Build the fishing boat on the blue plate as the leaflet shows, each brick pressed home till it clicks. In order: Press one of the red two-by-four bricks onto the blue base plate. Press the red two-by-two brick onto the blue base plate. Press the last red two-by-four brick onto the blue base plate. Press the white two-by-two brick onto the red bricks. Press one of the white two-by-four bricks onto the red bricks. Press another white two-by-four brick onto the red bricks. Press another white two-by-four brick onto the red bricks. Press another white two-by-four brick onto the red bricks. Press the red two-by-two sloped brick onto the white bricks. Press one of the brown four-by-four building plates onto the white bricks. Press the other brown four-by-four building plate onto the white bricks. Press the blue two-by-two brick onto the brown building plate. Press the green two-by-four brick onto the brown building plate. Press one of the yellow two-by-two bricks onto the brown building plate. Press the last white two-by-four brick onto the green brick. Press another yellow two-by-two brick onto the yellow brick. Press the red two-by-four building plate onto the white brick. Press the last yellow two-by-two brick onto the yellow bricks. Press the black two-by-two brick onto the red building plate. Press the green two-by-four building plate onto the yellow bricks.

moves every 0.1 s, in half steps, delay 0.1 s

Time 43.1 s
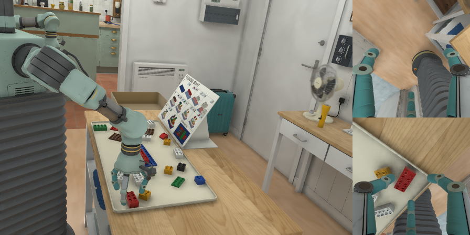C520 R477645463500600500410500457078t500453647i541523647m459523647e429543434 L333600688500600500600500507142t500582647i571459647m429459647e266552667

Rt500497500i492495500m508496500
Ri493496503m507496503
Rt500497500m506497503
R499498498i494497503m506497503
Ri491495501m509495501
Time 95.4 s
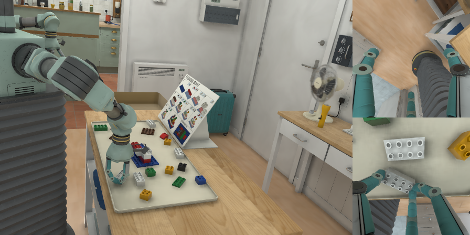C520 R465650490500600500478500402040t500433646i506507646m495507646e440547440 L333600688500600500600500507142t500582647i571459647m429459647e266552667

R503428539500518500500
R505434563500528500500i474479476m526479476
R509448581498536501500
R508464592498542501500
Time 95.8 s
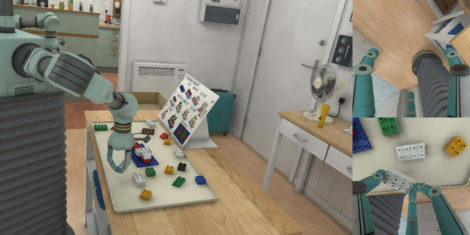C520 R466640495500600500470500405040t500433646i506507646m495507646e440546440 L332600688500600500600500507142t500582647i571459647m429459647e266552667

R509474596498544501500 L499498498
R509482596500544500500
R507486595500544500500
R507490595500544500500
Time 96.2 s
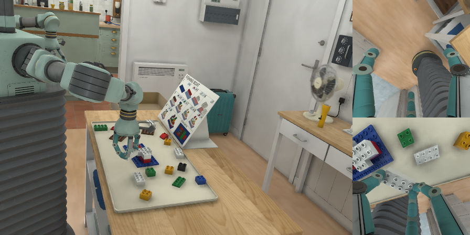C520 R468635511499600499448499415040t500433646i506507646m495506646e450553447 L333600688500600500600500507142t500582647i571459647m429459647e266552667

R507492595500544500500
R509494596500544500500
R510496595500542500500
R508498589500540500500
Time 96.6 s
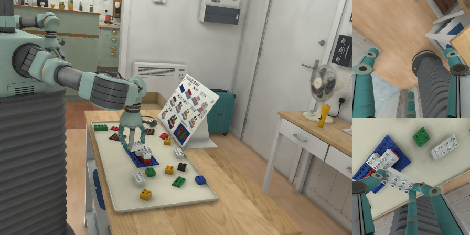C520 R469634527499600499428499431040t500433646i506507646m495506646e461561459 L332600688500600500600500507142t500582647i571459647m429459647e266552667

R506500577500536500500
R505504563500530500500i475478476m525478476
R504506549500524500500
R502510534500516500500
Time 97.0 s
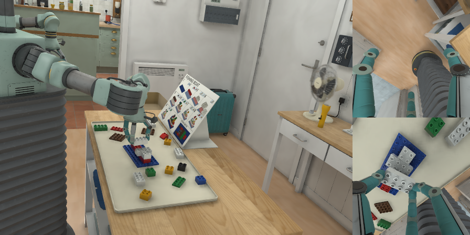C520 R471634541499600499415498448040t500433646i506506646m495506646e469568471 L332600688500600500600500507142t500582647i571459647m429459647e266552667

R501512520e511508527
R500512510500504500500
R500510503
R497506500
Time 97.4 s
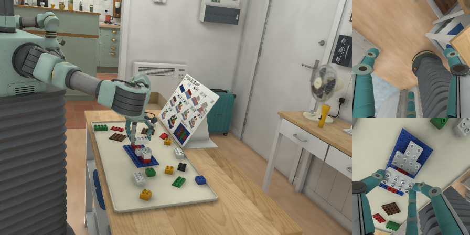C520 R472636546498600499411498454040t500433646i506506646m495506646e471570476 L332600688500600500600500507142t500582647i571459647m429459647e266552667

hold
R499500498
hold
hold
hold
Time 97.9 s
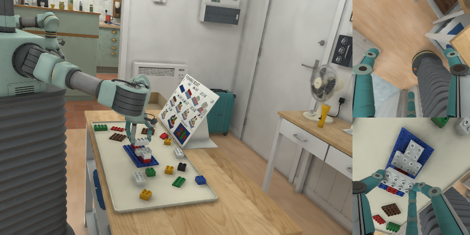C520 R472638546498600499411498454040t500433646i506506646m495506646e471571476 L332600688500600500600500507142t500582647i571459647m429459647e266552667

R499502498
R500508500
R502516499
R502518499
R502518496
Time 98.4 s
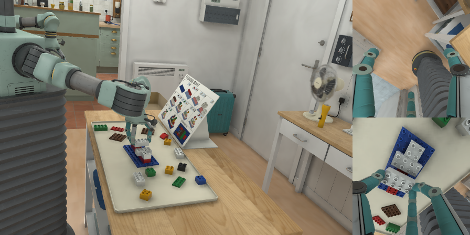C520 R472639546498600499411498454040t500433646i506506646m495506646e471572477 L332600688500600500600500507142t500582647i571459647m429459647e266552667

R501516494i476478477m524478477
R501512494
R501510494
R500508497
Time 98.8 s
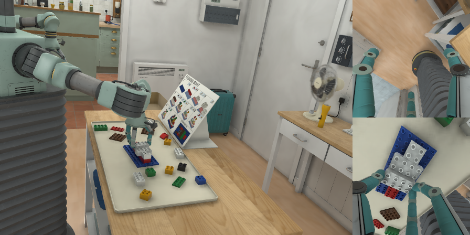C520 R472642546498600499411498454040t500433646i506506646m495506646e471572476 L332600688500600500600500507142t500582647i571459647m429459647e266552667

R499508498
hold
R499502498
hold
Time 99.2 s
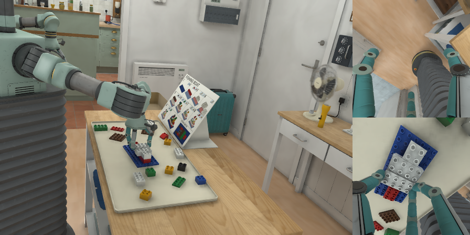C520 R472644545498600499411498454040t500433646i506506646m495506646e471573476 L332600688500600500600500507142t500582647i571459647m429459647e266552667

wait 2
R499508498498500501500
R497514497498500504500
R496522495497500505500
R497526493495500507500
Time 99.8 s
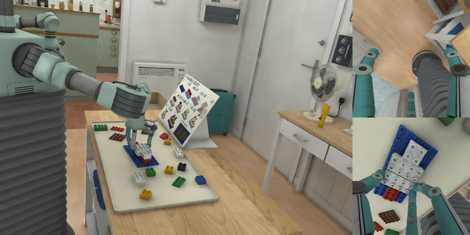C520 R472645545498600499411498454039t500433645i506506646m495506646e471573477 L332600688500600500600500507142t500582647i571459647m429459647e266552667

Ri477478478m523478478
Ri473482476m527482476
R498520494
hold
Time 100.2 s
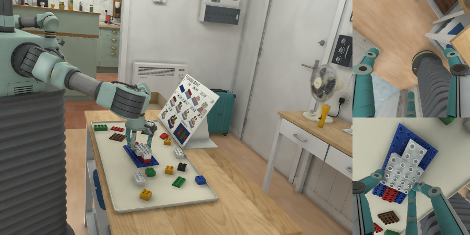C520 R472645545498600498411497455039t500432645i506505646m495505646e471573477 L332600688500600500600500507142t500582647i571459647m429459647e266552667

hold
hold
R499508496500500503500t500526501i479486484m521486484
R499500498500500500500t500509501i492495495m508495495
R500498500t500499500i501500500m499500500
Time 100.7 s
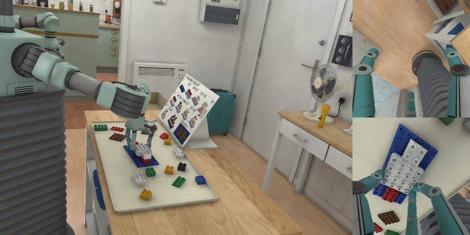C520 R472645545498600499411498455040t500432645i506506646m495506646e471573477 L332600688500600500600500507142t500582647i571459647m429459647e266552667

R500498500t500498500i501501500m498501500
R499496498t500497500i502501500m498501500
R500492497t500496500i503501500m497501500
R503476497500496500500t500493500i520509499m480509499
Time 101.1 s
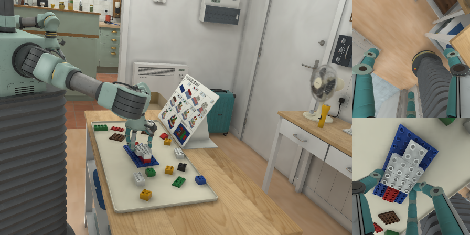C520 R472645545498600498411498455046t500429645i508508646m493508646e471573477 L332600688500600500600500507142t500582647i571459647m429459647e266552667

R510460500502492499500t500489501i535517499m466516499
R521454501502482499500t500493502i541521500m461520501
R535458502502472499500i539521500m460521500
R548468502500464500500t500498500i531517500m470516500
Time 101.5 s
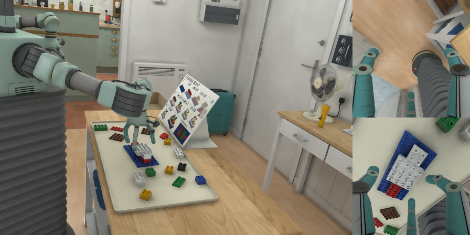C520 R475639546499600499415498447113t500419646i549529647m453528648e471571476 L332600688500600500600500507142t500582647i571459647m429459647e266552667

R555476504501458502500m479512499
R559484503501454502500t500498500m489506499
R561488505502454499500
R559492503502454499500
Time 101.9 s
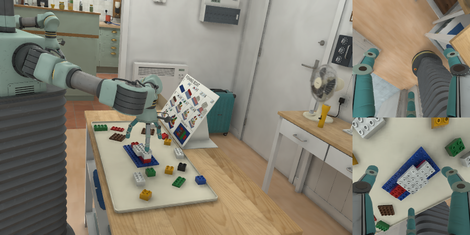C520 R484636546498600499428498430142t500416646i568539647m432539647e472570477 L332600688500600500600500507142t500582647i571459647m429459647e266552667

R559492503502454499500t500502500
R559494503502452499500
R561496502502452499500
R561496505502452499500
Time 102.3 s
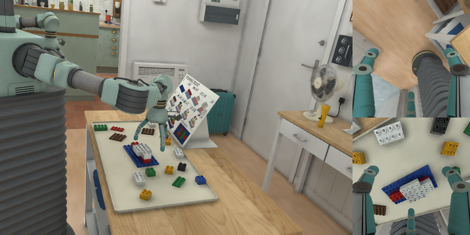C520 R494635547499600499450499414142t500418646i568539647m432539647e473569480 L332600688500600500600500507142t500582647i571459647m429459647e266552667

R561498502502454499500
R561498505502454499500
R559502503500454497500t500502500
R559504503500454497500t500503500
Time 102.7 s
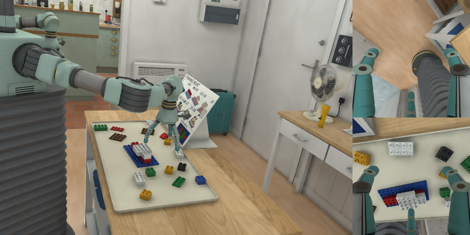C520 R505635548499600500474500403142t500418646i568539647m432539647e475569484 L332600688500600500600500507142t500582647i571459647m429459647e266552667

R559504503500452497500
R559508503502452499500
R559512503502454499500
R555522504502458499500
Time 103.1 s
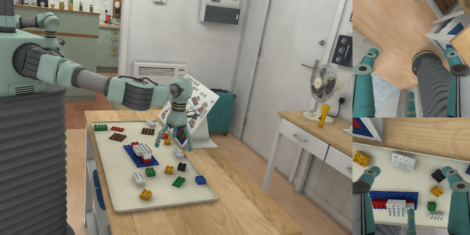C520 R515636548500600500502500400141t500421646i568539647m432539647e476570489 L332600688500600500600500507142t500582647i571459647m429459647e266552667

R547530503500464497500
R530536502499476498500
R516536500499486498500
R504524499
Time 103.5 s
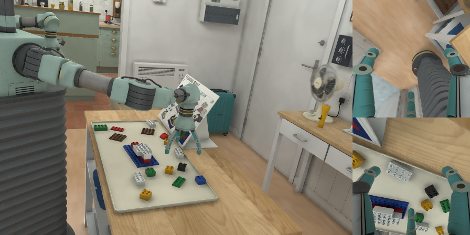C520 R523642549500600500521500402141t500421646i568539647m432539647e478572496 L332600688500600500600500507142t500582647i571459647m429459647e266552667

hold
hold
hold
Rt500499500i497498500m504498500
Ri487493503m513492503
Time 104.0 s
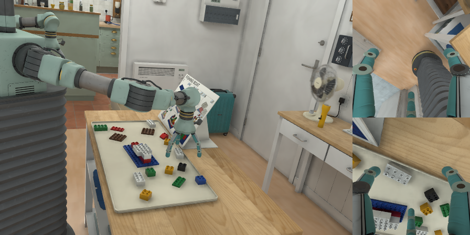C520 R523644549500600500522500403141t500421646i568539647m432539647e478573496 L332600688500600500600500507142t500582647i571459647m429459647e266552667

Ri484491504m516491504
Ri484491503m516491503
Ri484491502m516491502
Ri484491501m516491501
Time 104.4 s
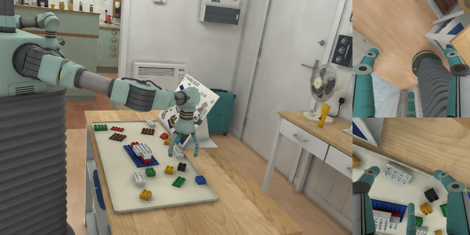C520 R523644549500600500522500402116t500420646i551530650m449529650e478573496 L332600688500600500600500507142t500582647i571459647m429459647e266552667

Ri484491500m516491500
Ri484491499m515491499
Rt500499500i486492498m514492498
Rt500498500i487492498m512493498
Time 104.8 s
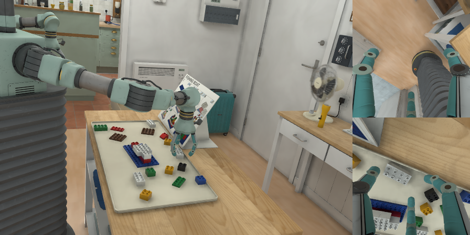C520 R523644549500600500522500402087t500420646i532519651m468519650e478573496 L332600688500600500600500507142t500582647i571459647m429459647e266552667

Rt500497500i488493498m511493498
Rt500497499i489494498m510494498
Ri489494498m510494499
Ri492495498m509495498
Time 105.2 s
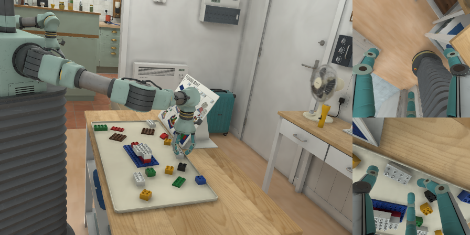C520 R523644549500600500522500402069t500417646i518511648m481511648e478573496 L332600688500600500600500507142t500582647i571459647m429459647e266552667

R497506500t500499500
R498522501
R498534501501498502500
R500534500
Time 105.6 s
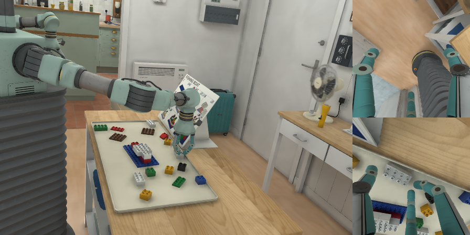C520 R523647549500600500522500403059t500416646i512507647m488507646e478574497 L332600688500600500600500507142t500582647i571459647m429459647e266552667

R499524498
R499512498
hold
hold
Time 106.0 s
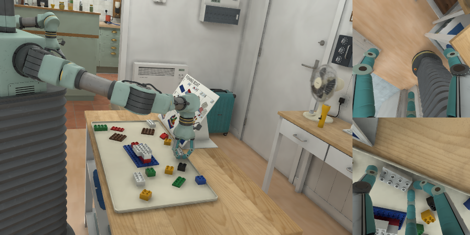C520 R523651549499600500523500403059t500416646i512507647m488507646e477576497 L332600688500600500600500507142t500582647i571459647m429459647e266552667

hold
Rt500509501i496498500m503498500
Rt500516501m504498500
Rt500516500i495497500m504498500
Rt500515500i495497500m504498500
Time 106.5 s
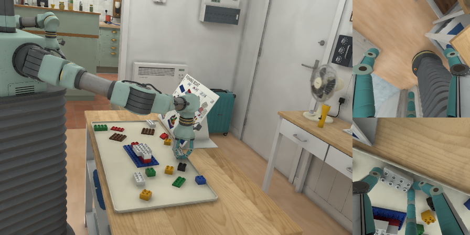C520 R523651549499600500523500403046t500428646i509506647m491506647e477576497 L332600688500600500600500507142t500582647i571459647m429459647e266552667

Rt500507500i495497499m500499500
Rt500515501i493495495m506495496
Rt500525500i482487486m518488487
Rt500535499i474481477m528482477
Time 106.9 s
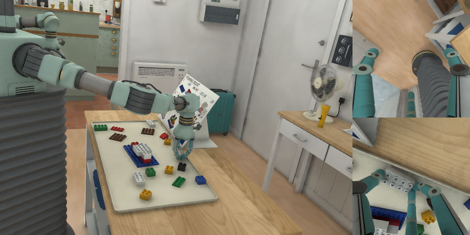C520 R523651549499600500523500403042t500433646i506507647m492507647e477576497 L332600688500600500600500507142t500582647i571459647m429459647e266552667

Rt500536498i473479475m529480475
Rm527480475
Rm526480476
Ri475479476m525480477
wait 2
R497476500
R493454501500504500500
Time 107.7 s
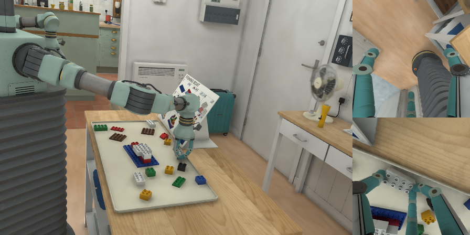C520 R523651549499600500523500403040t500434646i505507646m494507646e477576497 L332600688500600500600500507142t500582647i571459647m429459647e266552667

R479434499499514498500
R462430500499526498500
R444440501500536500500
R436452503500544500500
